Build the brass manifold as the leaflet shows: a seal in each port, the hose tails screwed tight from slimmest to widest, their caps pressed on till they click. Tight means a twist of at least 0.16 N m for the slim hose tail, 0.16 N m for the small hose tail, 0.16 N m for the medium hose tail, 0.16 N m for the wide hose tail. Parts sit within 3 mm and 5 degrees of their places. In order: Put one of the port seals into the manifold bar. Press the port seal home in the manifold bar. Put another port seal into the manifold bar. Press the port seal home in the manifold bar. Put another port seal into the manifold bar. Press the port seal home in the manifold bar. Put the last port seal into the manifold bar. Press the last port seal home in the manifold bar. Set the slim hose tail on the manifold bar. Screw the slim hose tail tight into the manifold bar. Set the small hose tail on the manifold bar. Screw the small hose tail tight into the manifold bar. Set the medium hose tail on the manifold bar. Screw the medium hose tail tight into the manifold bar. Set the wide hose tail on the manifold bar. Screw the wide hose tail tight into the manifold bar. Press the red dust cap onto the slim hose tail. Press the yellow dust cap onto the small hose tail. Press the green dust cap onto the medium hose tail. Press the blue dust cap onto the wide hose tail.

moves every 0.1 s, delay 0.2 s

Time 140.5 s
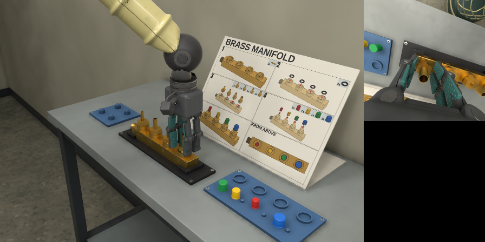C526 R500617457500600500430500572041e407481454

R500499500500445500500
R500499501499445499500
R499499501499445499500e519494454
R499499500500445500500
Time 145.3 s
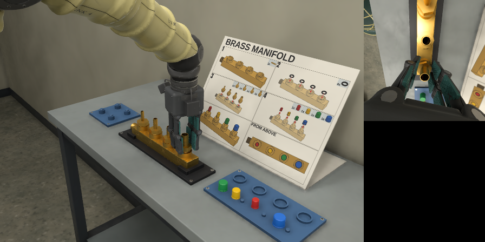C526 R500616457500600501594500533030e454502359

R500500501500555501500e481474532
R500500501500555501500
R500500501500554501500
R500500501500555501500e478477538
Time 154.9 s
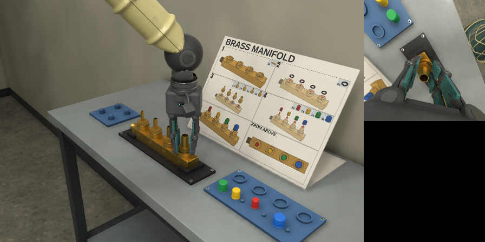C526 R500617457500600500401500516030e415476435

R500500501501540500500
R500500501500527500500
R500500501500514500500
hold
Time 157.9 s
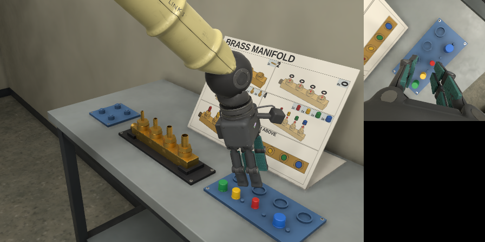C526 R537614419527596504469513406042e434479384

R503507497493479495500
R500503500496490497500
hold
R499500500500500500500
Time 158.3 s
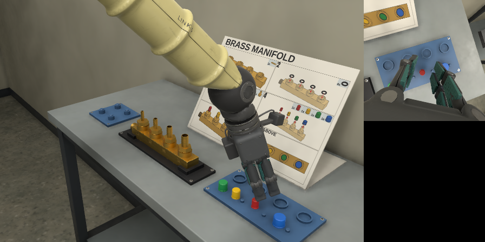C526 R540617416533594505513501401042e439484373

hold
hold
hold
hold
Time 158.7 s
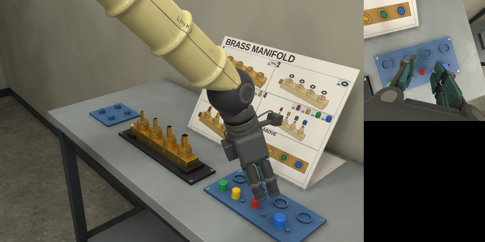C526 R540618416533594505513500401042e439484373

hold
hold
R499506500500500500484
R497511500
R497514499
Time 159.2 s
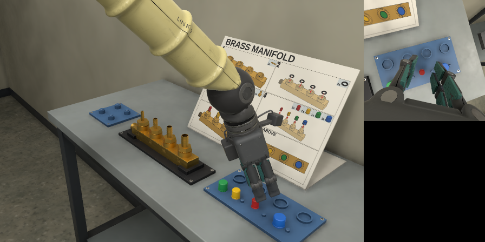C526 R540618416533594505513500401042e439484373

R499512500
R499506500
hold
hold
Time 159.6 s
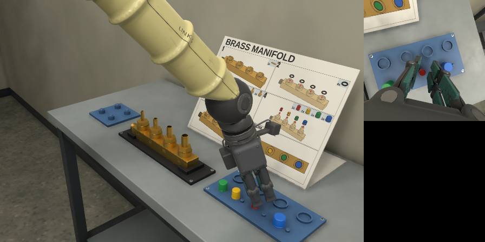C526 R540623415533594505513500401026e441485376

hold
R500500501500500500483
hold
hold
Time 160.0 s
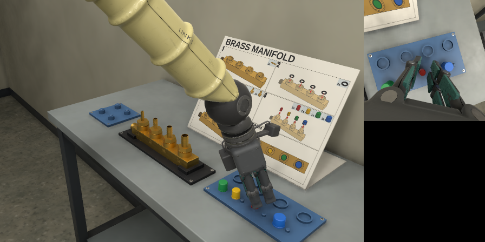C526 R539623415533594505513500401026e441485376

hold
hold
hold
R497488503
R492477508
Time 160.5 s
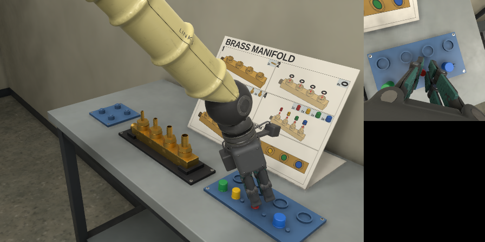C526 R540623416533594505513500401015e441485376

R482472520500499500500
R473473531499498500500e477481511
R468476537499497500500e476481513
R466480539500495501500e477483513
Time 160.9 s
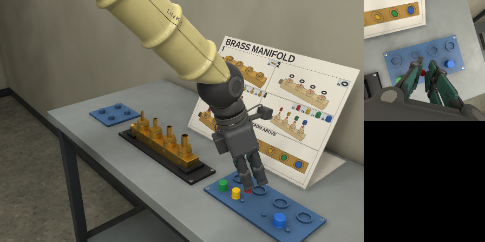C526 R534615421533594505514501401015e436481377

R466481539501494501500e478485512
R466481539500495501500e478486511
R465484540500495501500
R465487541500494501500
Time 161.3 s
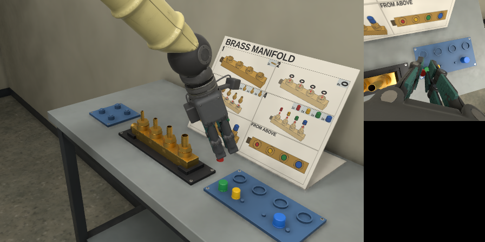C526 R520606438533594507521500402015e425473384

R464491542500494500500
R464495542501495500500
R464498542501495501500e487494517
R464499542501494501500e489496517
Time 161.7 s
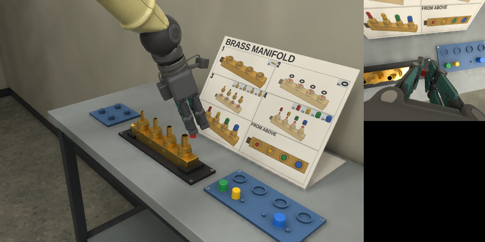C526 R504601456532594509528499404015e415468392

R464500541500494500500e487496520
R464499542500495500500e487496521
R464499541501495501500e487497521
R467499539501495501500e488498519
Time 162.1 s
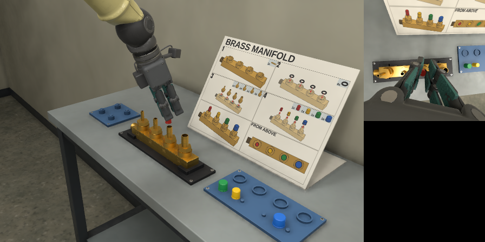C526 R489601473531594511536499407015e409465401

R472500533501495500500e491499515
R477500527501495500500
R485499518500496500500
R491499511
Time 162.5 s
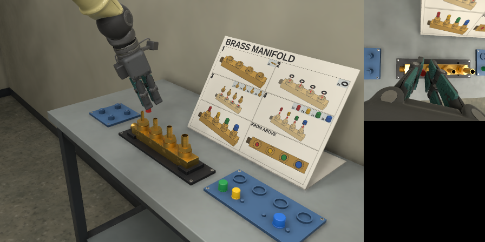C526 R475601489531594514542500409015e402464411

R496499505501499500500
hold
hold
hold
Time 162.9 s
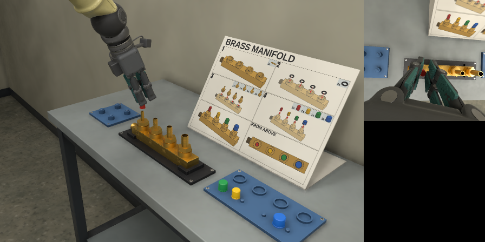C526 R472600493530594515545500411015e401463414

R499500500
R499500500
hold
hold
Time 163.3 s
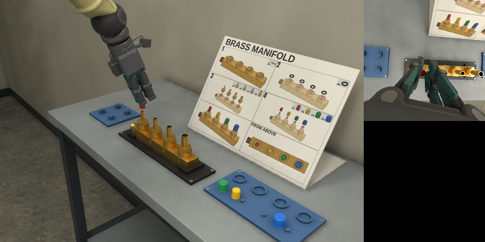C526 R472600493530594516545500411015e401463413

R499506500
R498512499
R499514499
R499512499
R499511500
